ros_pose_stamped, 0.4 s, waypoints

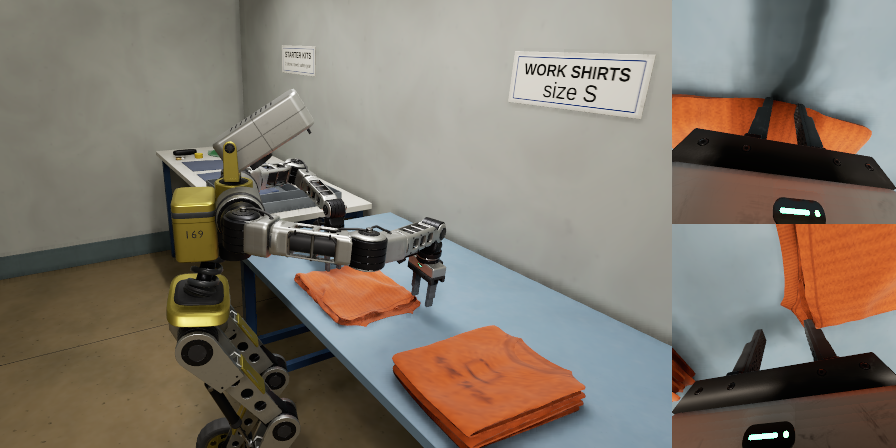R 546 -170 55, -2 7 -100, -25 97 7, 54. L 361 156 16, 0 0 -100, 97 25 0, 31. Base. Camera 10 -1324 724, 22 91 -34, 97 -23 2
right_pose: {position: {x: 0.5462, y: -0.1703, z: 0.0555}, orientation: {x: 0.124, y: -0.992, z: -0.035, w: 0.008}}
right_gripper: {position: 0.0543}
left_pose: {position: {x: 0.3607, y: 0.1563, z: 0.0165}, orientation: {x: -0.613, y: -0.790, z: -0.001, w: 0.000}}
left_gripper: {position: 0.0311}
base: {forward: 0.0000, left: 0.0000, turn_left: 0.000}

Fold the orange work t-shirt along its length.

right_pose: {position: {x: 0.5463, y: -0.1696, z: 0.0558}, orientation: {x: 0.122, y: -0.992, z: -0.034, w: 0.008}}
left_pose: {position: {x: 0.3597, y: 0.1577, z: 0.0205}, orientation: {x: -0.606, y: -0.795, z: -0.005, w: 0.003}}
left_gripper: {position: 0.0541}
